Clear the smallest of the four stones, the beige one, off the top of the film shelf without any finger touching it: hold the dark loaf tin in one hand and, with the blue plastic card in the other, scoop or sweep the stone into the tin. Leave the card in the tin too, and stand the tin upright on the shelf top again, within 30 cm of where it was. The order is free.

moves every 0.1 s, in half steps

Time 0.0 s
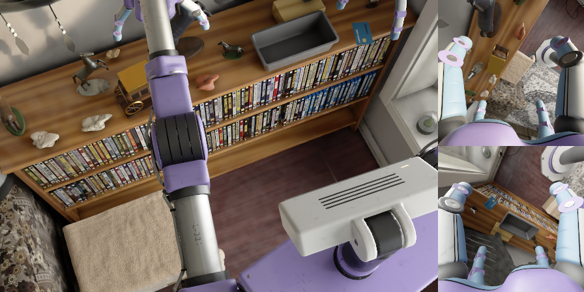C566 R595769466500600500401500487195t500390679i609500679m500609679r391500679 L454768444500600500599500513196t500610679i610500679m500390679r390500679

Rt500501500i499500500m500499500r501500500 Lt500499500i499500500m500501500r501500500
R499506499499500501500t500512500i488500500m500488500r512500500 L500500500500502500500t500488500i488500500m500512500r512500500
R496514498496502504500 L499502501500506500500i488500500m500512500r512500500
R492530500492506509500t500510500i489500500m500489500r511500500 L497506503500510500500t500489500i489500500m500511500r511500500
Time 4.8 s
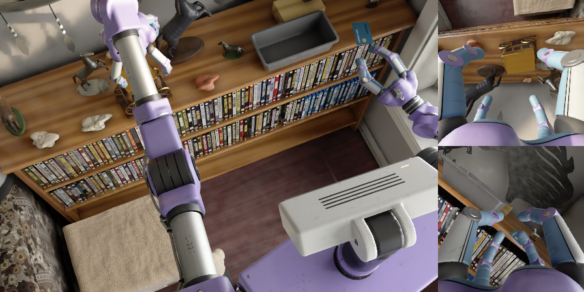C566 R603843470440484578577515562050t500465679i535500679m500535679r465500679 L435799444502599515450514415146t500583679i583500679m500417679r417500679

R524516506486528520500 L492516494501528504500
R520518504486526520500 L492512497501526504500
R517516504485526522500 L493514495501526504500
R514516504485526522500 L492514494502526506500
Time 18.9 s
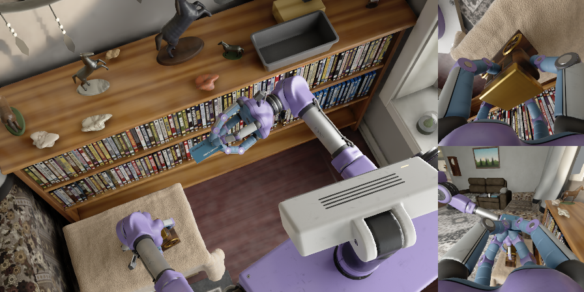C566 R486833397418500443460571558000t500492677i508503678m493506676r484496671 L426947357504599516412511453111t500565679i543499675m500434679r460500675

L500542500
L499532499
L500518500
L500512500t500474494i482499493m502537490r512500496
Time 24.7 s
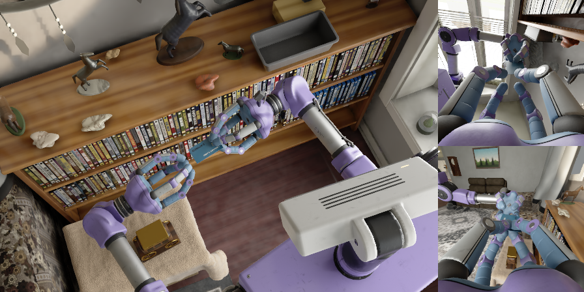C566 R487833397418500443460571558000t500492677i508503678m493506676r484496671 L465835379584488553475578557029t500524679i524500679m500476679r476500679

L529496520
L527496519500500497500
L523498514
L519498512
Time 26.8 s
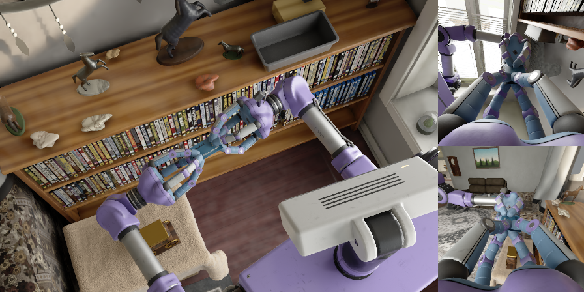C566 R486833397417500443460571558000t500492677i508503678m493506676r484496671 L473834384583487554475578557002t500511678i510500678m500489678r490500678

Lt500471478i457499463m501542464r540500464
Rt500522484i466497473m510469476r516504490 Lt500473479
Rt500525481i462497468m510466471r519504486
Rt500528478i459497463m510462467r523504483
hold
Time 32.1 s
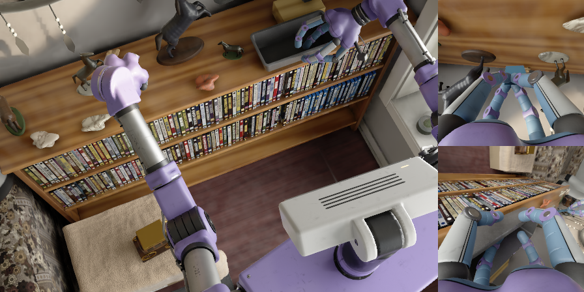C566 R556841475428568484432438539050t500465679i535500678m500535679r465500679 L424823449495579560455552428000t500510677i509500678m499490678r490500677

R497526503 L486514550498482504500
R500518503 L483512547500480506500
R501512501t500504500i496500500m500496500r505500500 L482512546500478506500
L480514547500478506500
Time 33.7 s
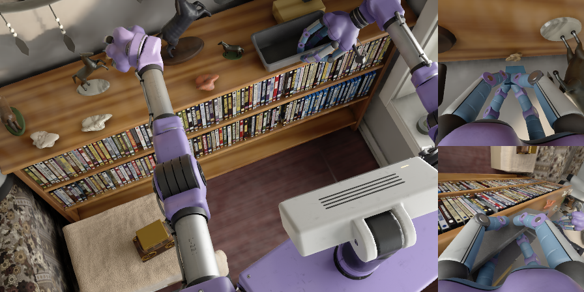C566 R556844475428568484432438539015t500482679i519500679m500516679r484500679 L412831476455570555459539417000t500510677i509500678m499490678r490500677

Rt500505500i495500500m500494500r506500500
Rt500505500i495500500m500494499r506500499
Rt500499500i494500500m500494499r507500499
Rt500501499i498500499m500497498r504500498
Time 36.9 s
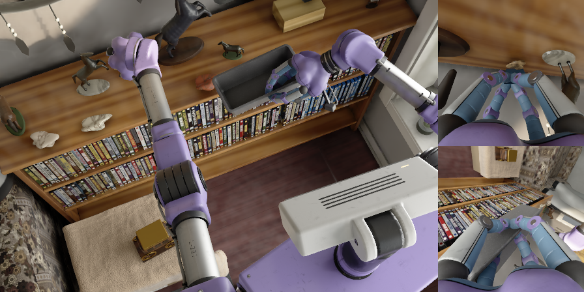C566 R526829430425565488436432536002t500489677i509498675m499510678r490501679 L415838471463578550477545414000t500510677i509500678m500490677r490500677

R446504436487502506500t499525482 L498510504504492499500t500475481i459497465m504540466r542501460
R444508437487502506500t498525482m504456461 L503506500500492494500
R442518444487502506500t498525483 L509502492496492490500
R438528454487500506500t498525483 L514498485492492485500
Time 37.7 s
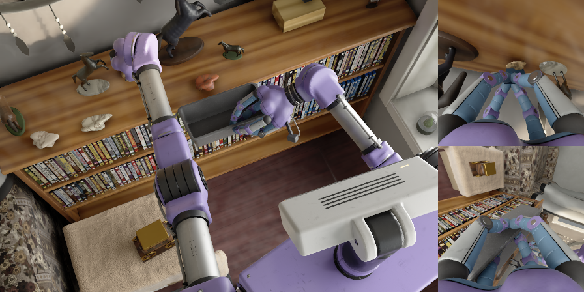C566 R500842411419554478443436551002t500488677i509498675m499510678r490500679 L420837465471586542485539409000t500510677i509500678m500490677r490500677

R434552473486502505500t498525483 L513496470495526491500
R435552472487502506500t498525483 L509498471498528494500
R436546474488502505500t498524483 L509500468499530496500
R439540477491502505500t498524483 L509498468500530497500m504540466r540500464
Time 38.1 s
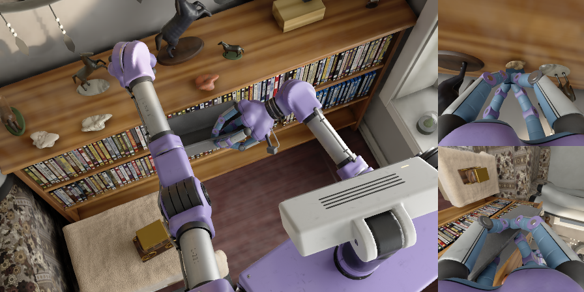C566 R486852405417549473446439558002t500488677i509498675m499510678r490500679 L423837459483588545468539414000t500510677i509500678m500490677r490500677

R444530483494500502500t498524483m505456460 L508498466500528497500
R453520489497500503500t498524483 L508500466500524497500
R455510495t498524483 L506500468502522496500
R456508496t498524483 L506500468500518494500
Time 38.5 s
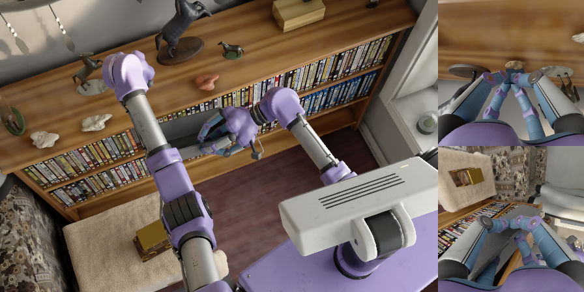C566 R475856403416547472446440559002t500488677i509498675m499510678r490500679 L425837452493587548454540421000t500510677i509500678m500490677r490500677

R459508496t498524483 L506500465500516494500
R462506496t498524483 L506500465499514496500
R470504497t498524483m505456459 L508500466499510496500
R480502499t498524483r544501461 L509498468500508494500i459497465r541500463
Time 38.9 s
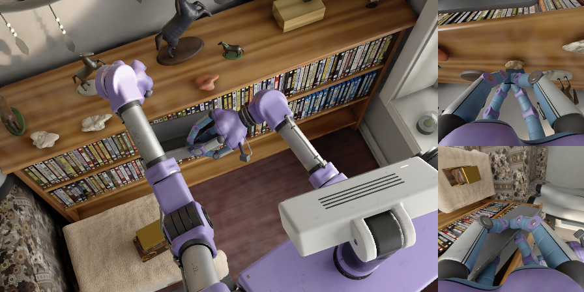C566 R468858402416547472446440559002t500488677i509498675m499510678r490500679 L427836445500587549449542425000t500510677i509500678m500490677r490500677

R492500500t498524483 L509498468500506494500
Rt498524483 L506500468499506496500
Rt497524483 L504500478499504496500
Rt497524484 L504502486
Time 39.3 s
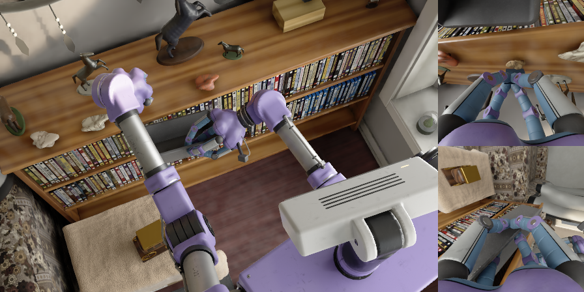C566 R467858402416547472446440559002t500488677i509498675m499510678r490501679 L428836439504587549447544427000t500510677i509500678m500490677r490500677

Rt497524484 L502500493
Rt497524484
Rt497524484 Lt501475482m504539467r541500462
Rt497524484
Rt497524484
Rt497524484 L501500499
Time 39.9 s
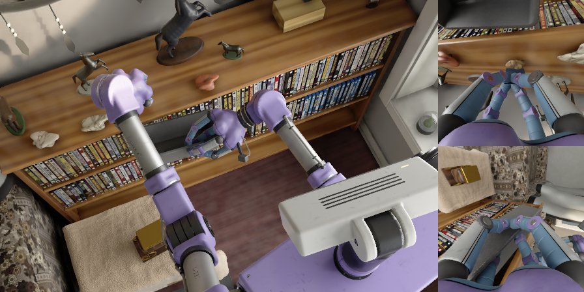C566 R467858402416547472446440559002t500489677i509498676m499510678r490501679 L428836438505587549447544427000t500510677i509500678m500490677r490500677

R499498501500500500500t497523483m506455458 L503500495500500497500
Rt497523483r544501460 L505500488502498496500t501476482r542499461
R499500501t497523483 L505500479503496495500
R501500501500502500500t497523484 L509500474502494493500
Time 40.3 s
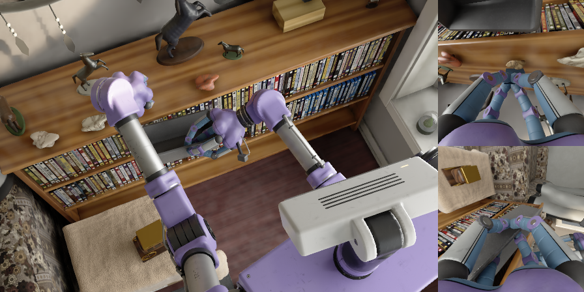C566 R467858402416547472446440559002t500488677i509498675m499510678r490501679 L429836436506586550450546427000t500510677i509500678m500490678r490500677

R500500503t497523484 L507500472502496493500
Rt497523484 L509500471502498493500
R499498501500500500500t497523484 L512500471500500494500
R500498503t497523484 L512500471499502496500
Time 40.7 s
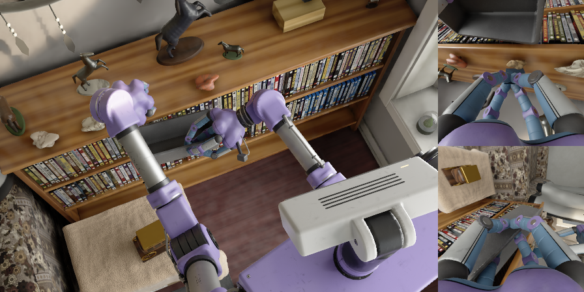C566 R467858403416547472446441560002t500488677i509498675m499510678r490501679 L431836430509585552453549427000t500510677i509500678m500490678r490500677

Rt497523484 L510500472499504496500
R500500500500500500500t497523484 L509500471499504496500t501476483m504539468r542499460
Rt497523485 L510500472
Rt497523485 L512500471500502497500
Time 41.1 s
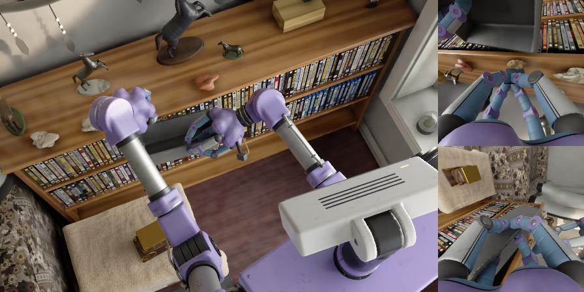C566 R467858403417548472446441560002t500488677i509498676m499510678r490501679 L433836424512585551453550427000t500510677i509500678m500490678r490500677

Rt497523484 L512500471503504497500
Rt497523484 L509502471
Rt497523484m506455457 L509502471503502497500t501476483i459497466r543499459
Rt496523484 L507502472503502497500
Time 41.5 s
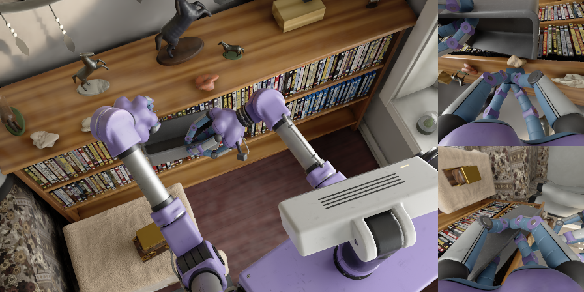C566 R467858403417548472446441560002t500488677i509498675m499510678r490500679 L435836418514584553452552429000t500510677i509500678m500490678r491500677

Rt496523484 L506500473
Rt496523484 L505498479500502497500
Rt496523485i464502469m508455457 L505500485
Rt496523485 L502500490
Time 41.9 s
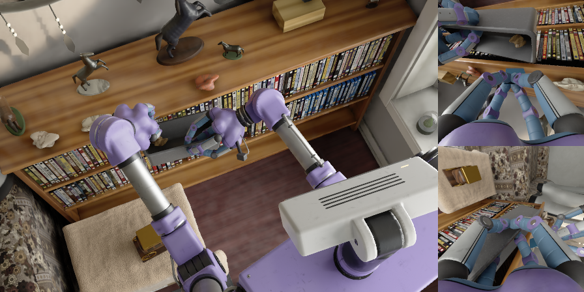C566 R467858403417548472446442560002t500488677i509498675m498510678r490500679 L437836413515583553452554430000t500510677i509500678m500490678r491500677

Rt496523485 L500500497
Rt496523485
Rt496523485
Rt496523485 Lt501476483m503538469r543499458
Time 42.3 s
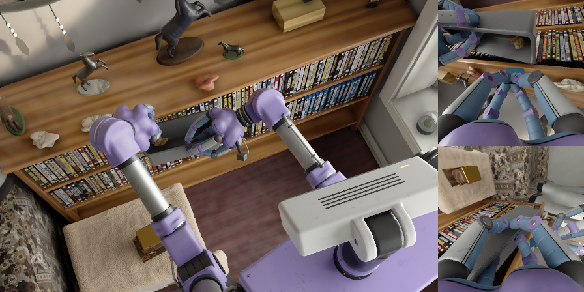C566 R467858403417548472446441560002t500488677i509498675m498510678r490500679 L437836413516583553452554430000t500510677i509500678m500490678r491500677

Rt496523485 L501500499499502499500
R501498499503500503500t496523485 L506500498499506499500
R503498500t496522485 L511500498496512498500
R504498499505500503500t496522485r544502460 L520500496493520498500
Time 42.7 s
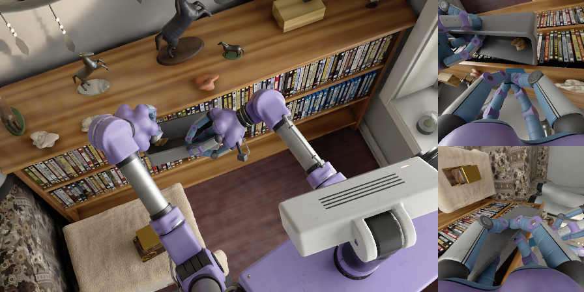C566 R467858403417548472446441560002t500488677i509498675m498510678r490500679 L438836412520584550449553432000t500510677i509500678m500490678r491500677

R507498499507500505500t496522485m508454456 L526500493490528498500
R507498496508500506500t496522485 L532500491489534497500t501477483r543499457
R509498498511500506500t496522485 L533500492488536495500
R509498498510500505500t496522485 L534502494488536495500
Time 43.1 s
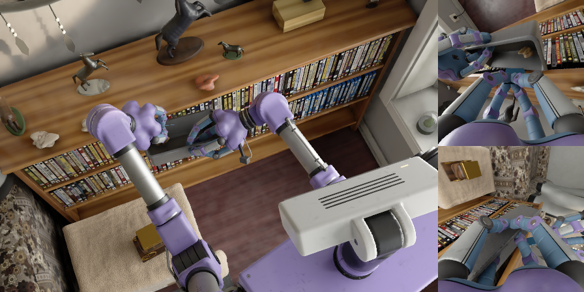C566 R468858402415547475448436556002t500488677i509498675m498510678r490500679 L445836410532587537435549442000t500510677i509500678m500490678r491500677

R510498496510500505500t496522485 L533502495489536497500
R509498498510500505500t496522485m509454456 L530508498489536497500t501477483
R507498496508500506500t495522485 L524516500487536498500t501477483r544499457
R506498498507500505500t495522485 L521524505489534497500t501477483
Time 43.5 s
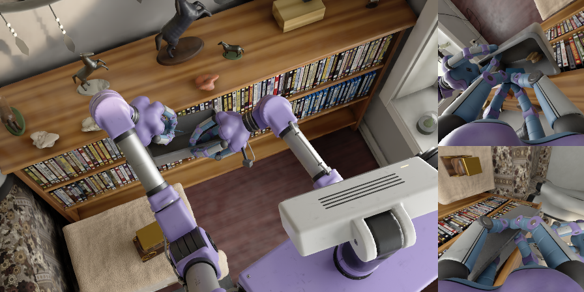C566 R470858402414546478449431552002t500488677i509498675m498510678r490500679 L452839409542589520422546457000t500510677i509500678m500490678r491500677

Rt495522485 L519528507489532497500t501477483
Rt495522485 L515532505492524497500t501477483r544499456
Rt495522485 L511532503494516500500t501477483i460497466
Rt495522485 L507532499497508500500t501477484
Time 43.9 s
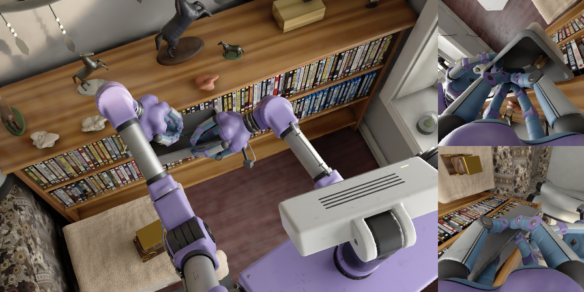C566 R470858402414547478450431552002t500488677i509498675m498510678r490500679 L455845410546589508417546468000t500510677i509500678m500490678r491500677

Rt495522485m509454455 L504530496t501477484
Rt495522485 L502526496t501477484
Rt495522485 L501516499t501482488i468498476m502530479r536499469
Rt495522485 L500508500t500494496i488499493m501511494r514499491
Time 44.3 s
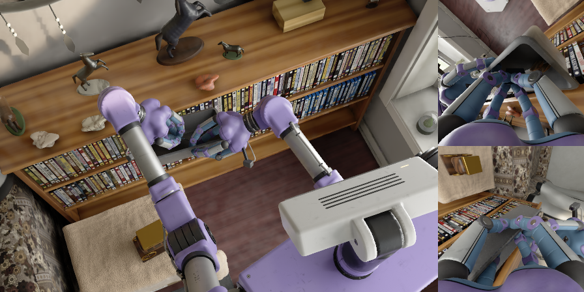C566 R470858402414546478450431552002t500488677i509498675m498510678r490500679 L455850409546588508417546468001t500510677i510500678m500490678r491500677

Rt495522485 Lt500501500i501500500m500499500r499500500
Rt495522485 Lt500503500i503500500m500497500r497500500
Rt495522486m510454455 Lt500504499i505499499m500496499r496500499
Rt495522486 Lt500507500i511499499m500492500r492500500
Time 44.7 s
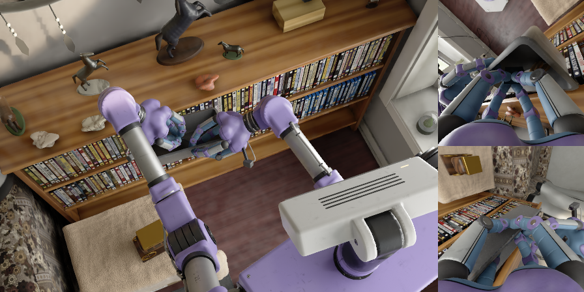C566 R470858402414546478450431552002t500488677i509498675m499510678r490500679 L455850409546589508417546468009t500515677i514500678m500486678r486499677

Rt495522486 Lt500507501i512499500
Rt495522486r544503460 Li508500501m500494501r493500502
Rt495522486 Lt500503501i503500501
Rt495522486 Li499500501
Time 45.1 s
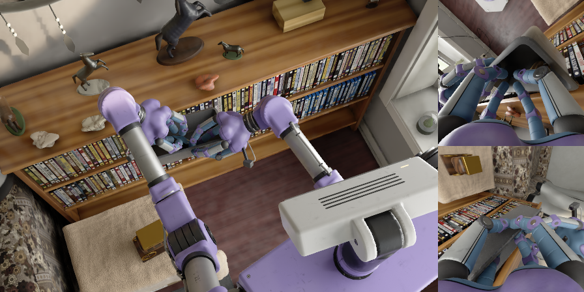C566 R470858402414546478450431552002t500488677i509498675m499510678r490500679 L455850409546589508417546468022t500521679i523500679m500479679r479499679

Rt495522486 Lm500499500
Rt495521486 Li499500500
Rt495521486
Rt494521485
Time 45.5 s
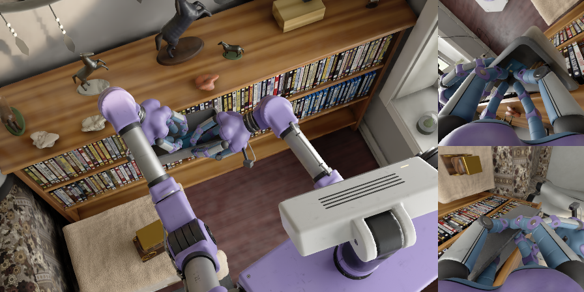C566 R470858402414546478450431552002t500488677i509498675m499510678r490500679 L455850409546589508417546468023t500522679i522500679m500479679r479499679

Rt494521485m510453454
Rt494521486
Rt494521486r545503459 L499496499
Rt494521486 L496488498
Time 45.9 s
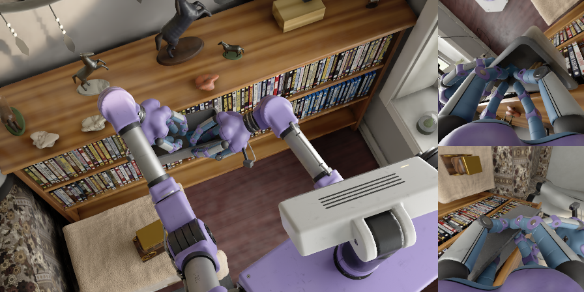C566 R470858402414546478450431552002t500488677i509498675m499510678r490500679 L455849409546589508417546468023t500522679i522500679m500479679r479499679

Rt494521486 L490478498
Rt494521486m511453454 L482466498
R503498500t494521486 L472460493500498500500
R507498499t494521486 L464458487503494500500
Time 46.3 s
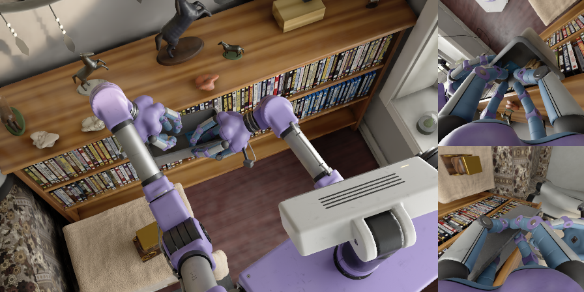C566 R471858402414546478450431552002t500488677i509498675m499510678r490500679 L451842408545589509417546467023t500522679i522500679m500479679r479499679

R520494498504500502500t494521486 L454462479504486502500
R540488497t494521486 L442468468507478502500
R558480499504500502500t494521486 L433474461507474502500
R570472507506500500500t494521486 L427476457510472502500
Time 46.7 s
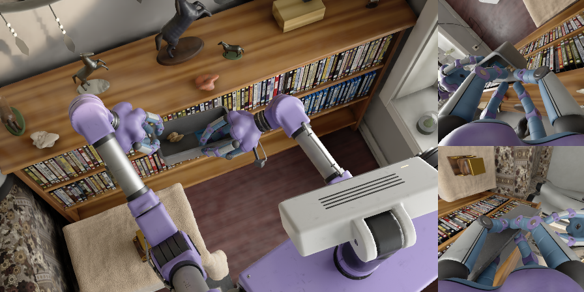C566 R480855402414547480450430550002t500488677i509498675m499510678r490500679 L438835402541589521423546456023t500522679i522500679m500479679r479499679

R576464516504500499500t494521486m511453453 L429486453508476503500
R575454524504500499500t494521486 L432500445504482504500
R572450530506500500500t494521486 L444522440501490507500t500512500i512500500m500488500r488501500
R570450531507500499500t494521486 L458546438500496508500t500524500i524500500m500476500r476501500
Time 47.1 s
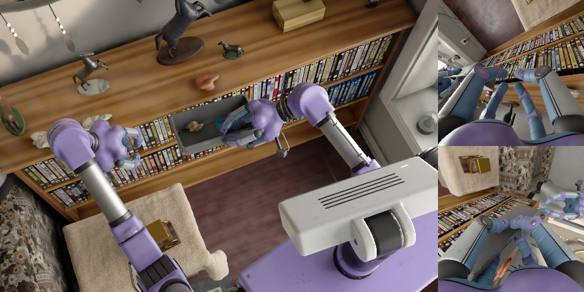C566 R495846407415550481448429548002t500488677i509498675m499510678r490500679 L424837390535589528426545449034t500527679i526500679m500474678r474500679

R573450531506500500500t494521487 L477570441498502510500t500534500i534500500m500465500r465500500
R572448533506500500500t494521487 L492588449497504511500t500534500i539500500m500461500r461500500
R570454534506500500500t494521486 L500594455497502511500t500537500i540500500m500460500r460500500
R569462535506500500500t494521486 L504596456497502511500t500529500i531500500m500469500r469500500
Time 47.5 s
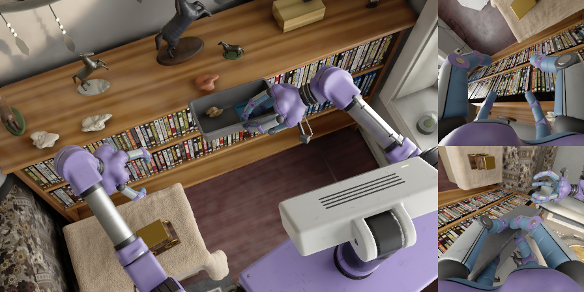C566 R511837413416552483447429546003t500488677i509498675m499510678r490500679 L422855380529592526422538450123t500572680i571500679m500429679r429500679

R571472538506500500500t494521486m511453453 L504596456497502511500
R574480544506500500500t494521486 L507596456497502511500
R574488547506500500500t494521486 L504596456497502511500
R574490547506500500500t494521486 L504596456497502511500
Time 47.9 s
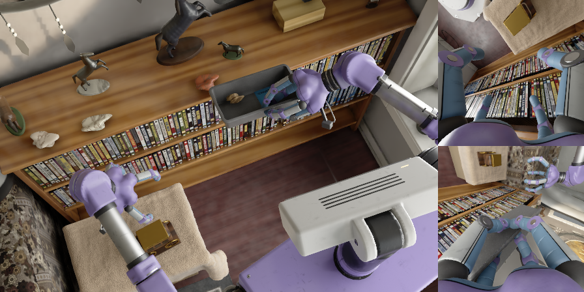C566 R526833422417553485446428544002t500488677i509498675m499510678r490500679 L423876370522595523419531450148t500584679i583500679m500417679r417500679

R572492548506500500500t494521486 L505596458497502511500
R569494554506500500500t494521486 L507598456497502511500
R564494560507500499500t494521486 L505598455497502511500
R560498567507500499500t494521486m512453452 L505598455498502513500
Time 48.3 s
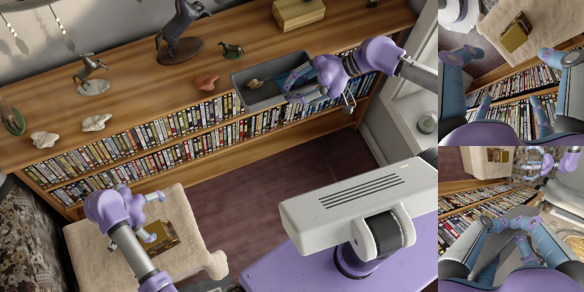C566 R541832434418555486445428541002t500488677i509498675m499510678r490500679 L423896361516597520416524451148t500584679i583500679m500417679r417500679

R555500574506500500500t494521486 L504598456498502513500
R551502578506500500500t494521486 L505598458495502512500
R548502578507502499500t494521486 L505598463497502511500
R546502576507502499500t494521486 L506596476497502511500
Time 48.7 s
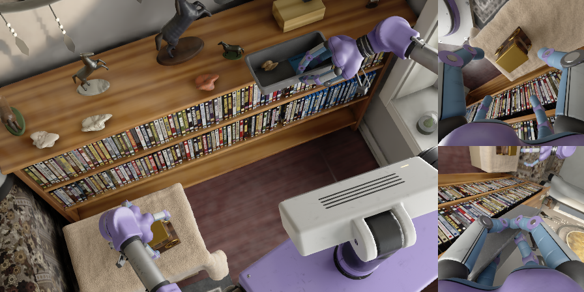C566 R552832450418557489444427539003t500488677i509498675m499510678r490500679 L424917353508598517413516453148t500584679i583500679m500417679r417500679

R540504575t494521486 L503582489498502510500
R526508571504500502500t494521486 L504560502500500508500
R512510564t494521486 L504536504500500506500
R501510558t494521486 L501516504
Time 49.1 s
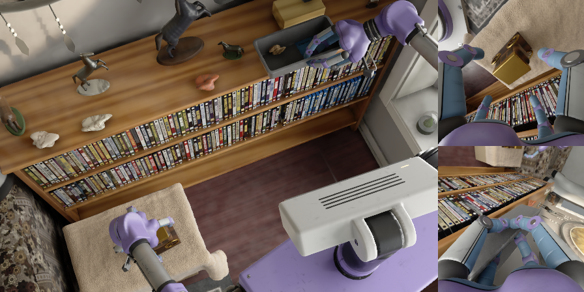C566 R557834464418557489444426538003t500488677i509497675m499510678r490500679 L425929352504599516412511454148t500584679i583500679m500417679r417500679

R494510551t494521486
R492508536t494521486
R495504521t494521486
R498502510t494521486
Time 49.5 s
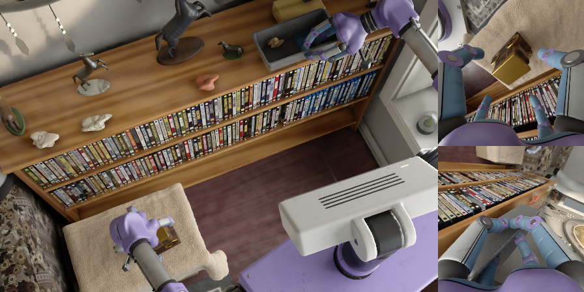C566 R556835471418557489444426538003t500488677i509497675m499510678r490500679 L425929353504599516412511453148t500584679i583500679m500417679r417500679

Rt494521486
Rt494521486
R499498499503500500500t494521486
Rt494521486
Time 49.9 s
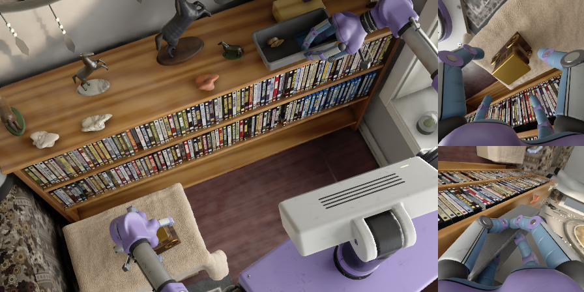C566 R556836471419557490443427537003t500488677i509497675m499510678r490500679 L425929353504599516412511453148t500584679i583500679m500417679r417500679

Rt494521486
Rt494521486
R500502503t494521486m513453451r545504459 L501506501
R500506503t494521486 L503514503501500501500
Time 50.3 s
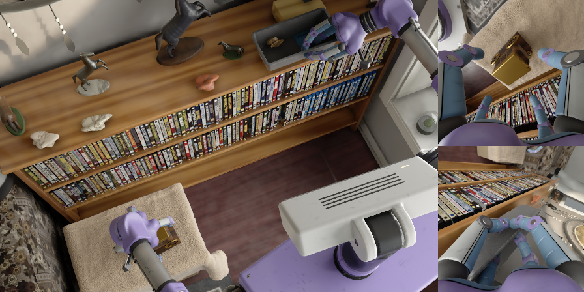C566 R556836471419557490443427537003t500488677i509497675m499510678r490500679 L425930353504599516412511453148t500584679i583500679m500417679r417500679

R500514506501502501500t494521486 L507528507501500504500
R500522508503502503500t494521486 L508540509501500504500t500495500i497500500m500503500r503500500
R498524510504502502500t494521486 L508548512501500504500t500493500i496500500m500505500r504500500
R498520507t494521486 L505550512i496500500
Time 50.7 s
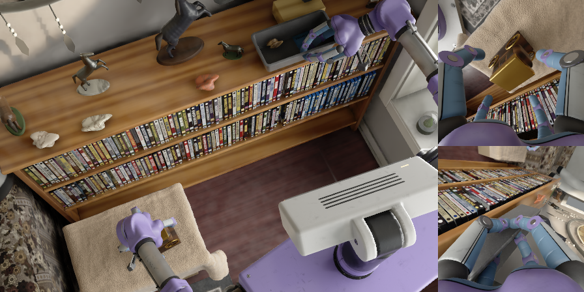C566 R556841473419557491444426537003t500488677i509497676m499510678r490500678 L426938355501599517412509454140t500579679i581500679m500420679r419500679

R498514504t494521486 L504548510t500498500i496500500m500504500r504500500
R500510503t494521486 L502548509r503500500
R500506503t494521486 L500546508t500503500i500500499m500501500r500500499
Rt494521486r543500462 L500542508t500496500i491500500m500510500r509500500
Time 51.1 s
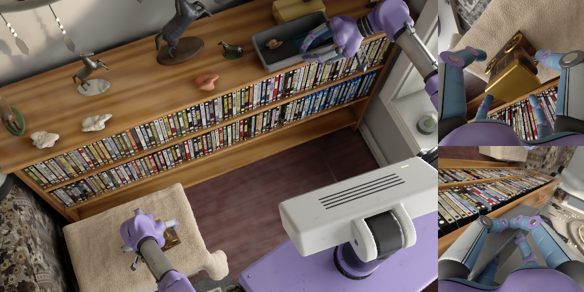C566 R556843474419557491444426537003t500488677i509497676m499510678r490501678 L426949357501599517412509454137t500579679i578500679m500422679r422500679

Rt494521486 L500532506t500499500i499500500m500501500r501500500
Rt494521486 L501522504t500494500i490500500m500509500r510500500
Rt494521486 Lt500501500i503500500m500496500r497500500
Rt494521486
